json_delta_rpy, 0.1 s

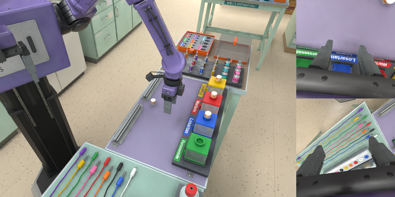R 356 -48 410, 0 0 -100, 0 100 0, 94. L 439 414 112, 1 0 -100, -44 90 -1, 54. Base. Camera 840 -46 704, -56 48 -68, 65 76 0

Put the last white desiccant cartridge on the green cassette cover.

{"left": {"position": {"x": -23.1, "y": 4.8, "z": -4.9}}}
